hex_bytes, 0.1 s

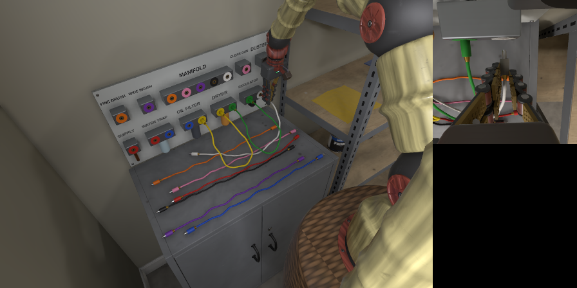R 157 632 935, -8 99 14, 87 0 50, 12. Base. Camera 781, -8 68 73, 99 11 0

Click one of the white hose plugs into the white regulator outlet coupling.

83C80380D80F8047FBFF6800800800
